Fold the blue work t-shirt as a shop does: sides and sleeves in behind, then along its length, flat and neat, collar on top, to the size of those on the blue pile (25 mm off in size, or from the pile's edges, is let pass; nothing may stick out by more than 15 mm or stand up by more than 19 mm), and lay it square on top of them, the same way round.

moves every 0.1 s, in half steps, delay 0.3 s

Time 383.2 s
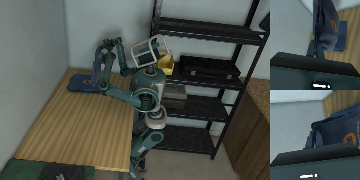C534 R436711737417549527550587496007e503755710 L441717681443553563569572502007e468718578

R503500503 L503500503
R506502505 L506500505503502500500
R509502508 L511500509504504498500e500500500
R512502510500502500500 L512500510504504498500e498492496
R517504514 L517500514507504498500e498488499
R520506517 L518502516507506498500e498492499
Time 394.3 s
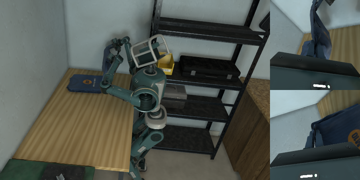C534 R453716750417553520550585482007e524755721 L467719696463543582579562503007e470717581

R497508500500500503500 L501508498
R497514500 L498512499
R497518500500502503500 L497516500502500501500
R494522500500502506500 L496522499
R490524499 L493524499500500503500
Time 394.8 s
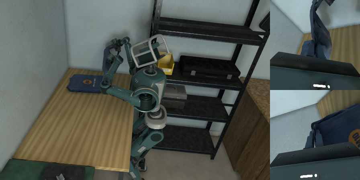C534 R453718750417552520549585482007e524757720 L467721696463543582579562503007e469718581

R484522500 L483522498
R479518500501498498500 L476518498499498504500
R477512499503498497500 L471514497499498504500
R477508499503498497500 L469508497497498503500
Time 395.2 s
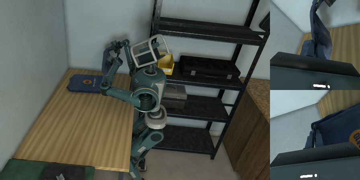C534 R451723750416550520547586482007e525761717 L464726696462542582578563503007e469721580

R479506500501498496500 L467506495497498503500
R479506500502496494500 L469506497497498503500
R477506499504498495500 L469506497497498503500
R477506499504498495500 L469504497499496502500
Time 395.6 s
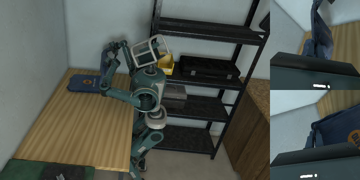C534 R446724750417552519549585484007e524761717 L459727696460543581576565503007e468721579

R477506499502498494500 L469504497499496502500
R477504499502498494500 L469504497499496502500
R476504500504498495500 L467504498497498503500
R476504500504498495500 L466504497497496503500
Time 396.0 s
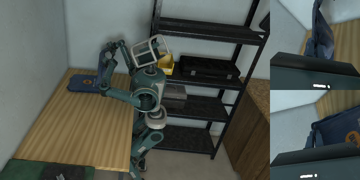C534 R441726750419555519553584487007e523758719 L452729695457544579575566504007e468721578

R474506499502498494500 L469506497
R474508499504496493500 L469508497500496503500
R474510499504496493500e483488501 L469510497e498496499
R474512499504498493500 L470512498499498504500
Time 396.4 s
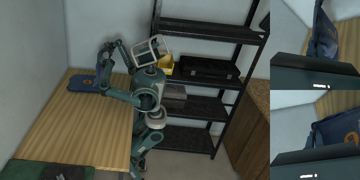C534 R436727749421558519557581490007e521755720 L445730695455544577573568504007e468720578

R474516496502498494500 L470514498499496504500
R476516498502498494500 L471516497
R477516499502498491500 L474516499500496503500
R479516500502498491500 L476516498
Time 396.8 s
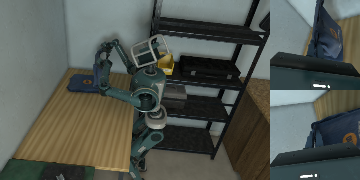C534 R431729749424562519562578493007e518753720 L438733694452544576571570505007e468720578

R482516500502498494500 L480516499499498504500
R484514500502498494500 L483514498
R487510500 L487510500500498503500
R492506501500500497500 L490506499
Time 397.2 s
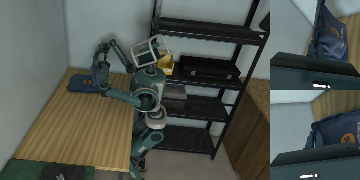C534 R426733749427566518566575495007e515751720 L433736694449543575570571506007e468722578

hold
hold
hold
hold
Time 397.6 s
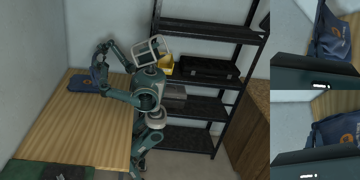C534 R424734749428567518568573496007e514750720 L431738694448543574569572507007e469722579

hold
R500498500
hold
L500500500
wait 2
Re489506491
Re473514477
Re461520466
R498498499e459518462
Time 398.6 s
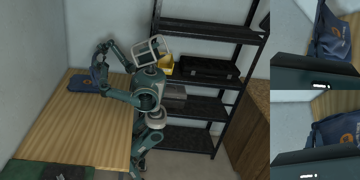C534 R424734749428567518568573496007e513751719 L431738694448543574569572507007e469722579

Re463512466
hold
hold
R500500500
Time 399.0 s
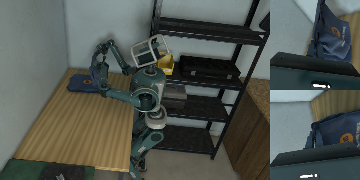C534 R424734749428567518568573496007e505754712 L431738694448543574569572507007e469722579

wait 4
R503498500502500501500 L501496498
R503494500502502504500 L503494500
R504488501502502507500 L506488500
R506486500502504510500 L508484499501502498500
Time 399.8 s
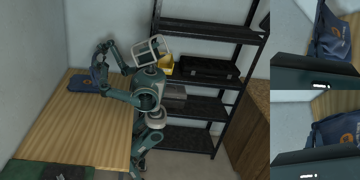C534 R424734749428567518568573496007e505754712 L431738694448543574569572507007e469722579

R508482499502506513500 L511482499
R511480499504506514500 L513480500501502498500
R514478502504506517500 L517478502501502498500
R517478502504508517500 L521476503503504497500
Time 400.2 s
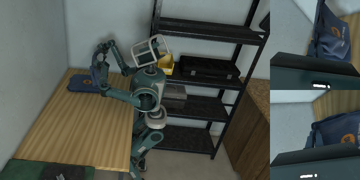C534 R425731749425562522562578495007e506756711 L433735694449543575570571506007e468721578

R520476501505510515500 L523476501
R523476501505510515500e506520487 L524476500503504497500
R526478501505510515500 L528478501503504497500
R526480501505510515500 L531478500503504497500
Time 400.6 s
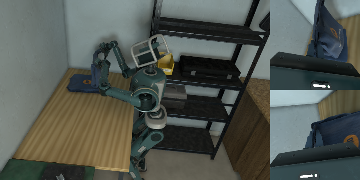C534 R428727749420553527554584494007e508760709 L436731694452543576571570506007e468719578

R528480501504510514500 L534478503503504497500
R533478502505512512500 L536478502504504495500
R536478502505512512500 L540478503504504495500
R537480503505514512500 L541480501504504495500
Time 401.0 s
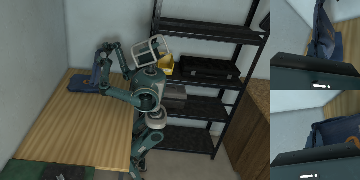C534 R434723749417543534544590494007e510764707 L442726694455543578573569505007e468718578

R538484501505512510500 L544482504504504495500
R540484503505512510500e509516489 L546484502504504495500e500492503
R540486503503512508500e508514488 L546486502504504495500
R540490503505512507500e511514491 L546490502504504495500
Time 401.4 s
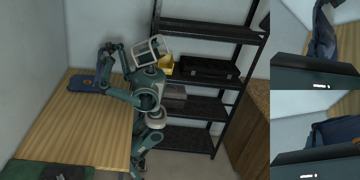C534 R442719750417535543535593493007e513768705 L451722695458542580575566504007e468717578

R543494502503510505500e515514492 L547492503505504497500
R543496502503508505500e515514492 L547496503505504497500
R543496502503508505500e515514492 L547498503504504495500
R543500502502508504500e515514492 L547500503504504495500
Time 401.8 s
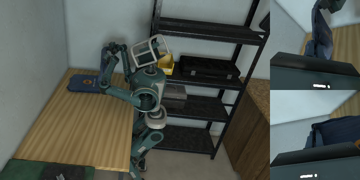C534 R452716750419528552529595493007e516771703 L461719696462541583577564504007e468717579

R540500503502506501500e514510493 L544500504504504498500
R537500503502506501500e512508495 L543500502504504498500
R533500502 L538500501503504497500
R528500501502504501500 L531500503503504497500
